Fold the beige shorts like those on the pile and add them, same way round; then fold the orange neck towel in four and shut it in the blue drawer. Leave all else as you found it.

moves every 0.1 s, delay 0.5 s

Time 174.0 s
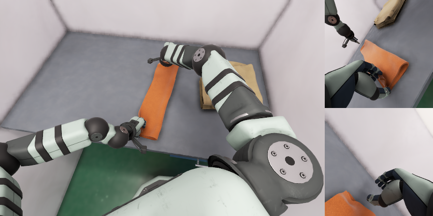C560 R506654426505590543511456589033t513516605i517562605m503562605r490563603e534581334 L476664314500600500467500406036t513485604i517437605m503436605r490436602e405595268 E474560

L500498499
L500495499
L500490499
L501485499500501500500m500500499
L502482498
L504480498500501500500
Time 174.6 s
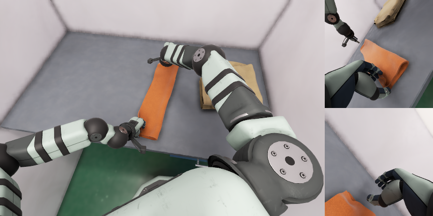C560 R506654426505590543511456589033t513516605i517562605m503562605r490563603e533581334 L476664314500600500467500405036t513485604i518437605m503436606r490436602e405595268 E474560

L505480499500502500500i500499500e504490506
L506480499e504491506
L507481499500502500500
L508482499500502500500
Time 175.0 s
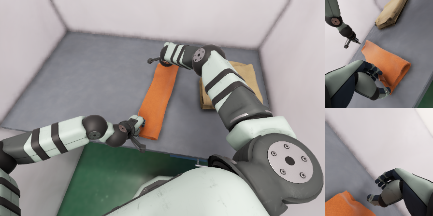C560 R506654426505590543511456589033t513516605i517562605m503562605r490563603e533581334 L476660314500600500467500406036t513485604i518437605m503436605r490436602e405593269 E474560

L510483500500503500500
L513483500500504501500
L516483500500504501500m501501501
L518484500500503500500
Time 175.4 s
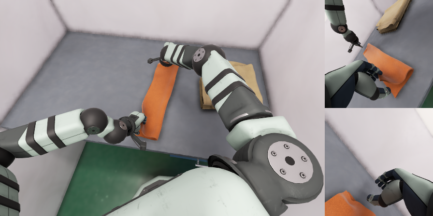C560 R506654426505590543511456589033t513516605i517562605m503562605r490563603e533581334 L478652314500600500465500406036t513485604i518436605m503436605r490436602e406589271 E474560

L519487500500503500500
L519490499500504500500i500501500e513497509
L519493499500504500500e513501508
L518498499500503500500
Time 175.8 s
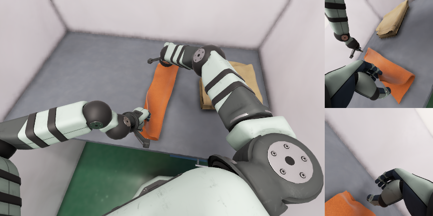C560 R506654426505590543511456589033t513516605i517562605m503562605r490563603e533581334 L483645315500600500460500408036t513485604i518436605m503436605r490436602e410583275 E474560

L518501499500503500500
L519504499500503500500m500500499
L519506498500503500500
L516508498501503500500
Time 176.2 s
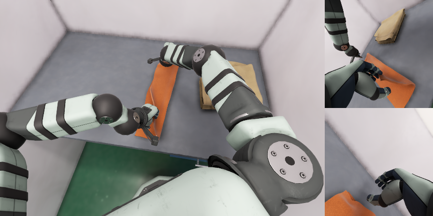C560 R506654426505590543511456589033t513516605i517562605m503562605r490563603e533581334 L491640316500600500455500410036t513485604i518436605m504436606r490436602e416579280 E474560

L513508498501502499500m499500500
L509506498500502499500
L506504498i500499500
hold
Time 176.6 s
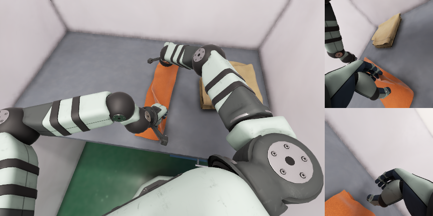C560 R506654426505590543511456589033t513516605i517562605m503562605r490563603e533581334 L499641316499600499452499413035t513485604i518437605m504437605r490436602e422580283 E474560

L501500498
hold
hold
hold
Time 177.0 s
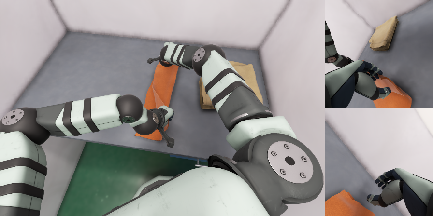C560 R506654426505590543511456589033t513516605i517562605m503562605r490563603e533581334 L504644316500600500449500414035t513485604i518437605m503437605r490436602e427582284 E474560

hold
hold
L499499498
hold
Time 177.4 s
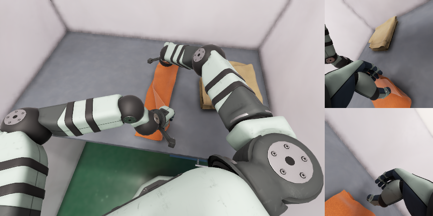C560 R506654426505590543511456589033t513516605i517562605m503562605r490563603e533581334 L505644316500600500449500414036t513485604i518436605m503437605r490436602e427582284 E474560

hold
L496499499
L493500499500499500500
L490500499e491503496
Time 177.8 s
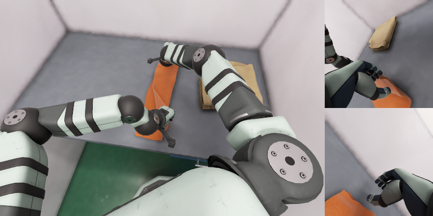C560 R506654426505590543511456589033t513516605i517562605m503562605r490563603e533581334 L505644315500600500449500414036t513485604i518436605m503437605r490436602e427582284 E474560

L488500499501498500500e490504495
L485501499501497500500e489503494
L484502499500497500500e487502494
L483503499500497500500e486503493
L483503499500497500500
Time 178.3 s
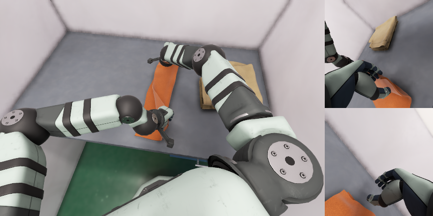C560 R506654426505590543511456589033t513516605i517562605m503562605r490563603e533581334 L503644315500600500449500414036t513485604i518436605m503437605r490436602e426582284 E474560

L484503499500497500500
L484504499500497500500
L484505498500497500500
L484506498500497500500
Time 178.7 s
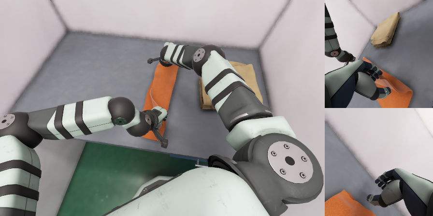C560 R506654426505590543511456589033t513516605i517562605m503562605r490563603e533581334 L498645316500600500452500412036t513485604i518436605m503437605r490436602e421583282 E474560

L485507498500497500500
L485507498500497500500
L486508498500497500500
L487510498500497500500e489511490
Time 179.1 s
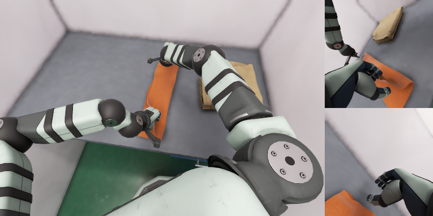C560 R506654426505590543511456589033t513516605i517562605m503562605r490563603e533581334 L491647316500600500456500410036t513485604i518436605m503437605r490436602e416584279 E474560

L487511498500497500500
L488511498501497500500
L489512498501497500500
L490512497500497500500
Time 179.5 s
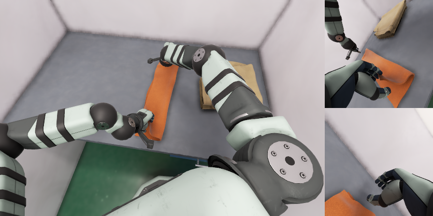C560 R506654426505590543511456589033t513516605i517562605m503562605r490563603e533581334 L484650315500600500460500408036t513485604i518436605m503437605r490436602e411585276 E474560

L491513497500497500500
L492513497500497500500
L493512497500497500500
L495511497500498500500
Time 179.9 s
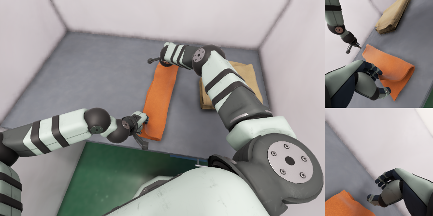C560 R506654426505590543511456589033t513516605i517562605m503562605r490563603e533581334 L479655315500600500464500407036t513485604i518436605m503437605r490436602e407589272 E474560

L497508498500498500500
L498505498
hold
hold
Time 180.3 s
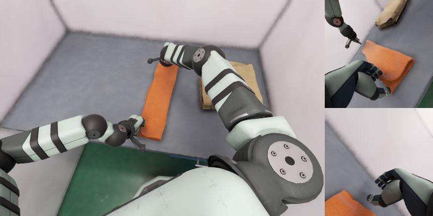C560 R506654426505590543511456589033t513516605i517562605m503562605r490563603e533581334 L475660314500600500468500405036t513485604i518436605m503437605r490436602e405592269 E474560

hold
L499501499
L498502500
L497504500
